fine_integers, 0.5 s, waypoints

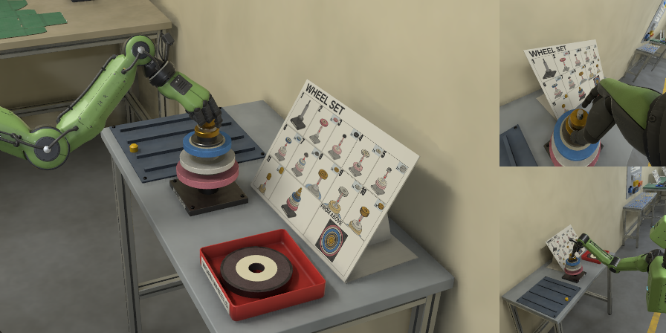R 635 -489 203, 43 6 -90, 14 -99 0, 36, tips 15 11 124, 15 81 126, 7 44 73, -10 41 65. Base. Camera -304 -1609 930, 60 62 -50, 73 -69 2
63547,-48881,20330,-30241,-2114,-6903,3618,1469,1130,12403,1548,8124,12570,651,4372,7293,-987,4069,6462,0,0,0

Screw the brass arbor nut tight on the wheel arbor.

63762,-48905,20398,-30279,-6102,-3117,3628,1492,1148,12408,1510,8086,12570,651,4384,7328,-990,4071,6504,3,0,-3
